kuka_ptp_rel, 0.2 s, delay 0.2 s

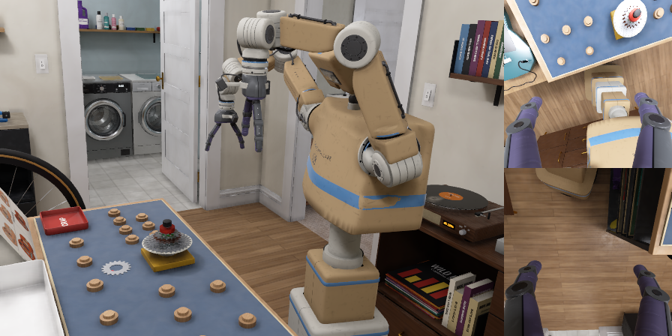R joints -9 130 -2 105 -63 35 102, 300 -523 1058, 1 3 -100, 97 24 2, 126, tips 0 -74 146, 0 74 147. L joints 162 -3 -146 74 -81 81 -137, 361 193 1273, 0 0 -100, 0 -100 0, 126, tips 0 75 146, 0 -74 147. Torso joints 517. Base. Camera 603 1245 1540, -22 -93 -30, -98 21 5

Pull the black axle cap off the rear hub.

R: PTP_REL {A1 -0.16, A2 0.18, A3 0.04, A4 -0.02, A5 0.05, A6 -0.18, A7 -0.23}
